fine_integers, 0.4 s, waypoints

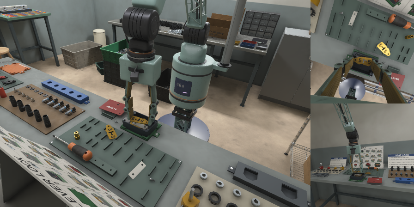R 760 82 929, 0 0 -100, 21 -98 0, 74. Base. Camera 1243 420 1386, -72 -41 -56, -52 85 5
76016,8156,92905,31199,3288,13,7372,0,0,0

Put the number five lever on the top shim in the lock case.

75343,7557,92116,31349,47,-28,6971,1,7,1
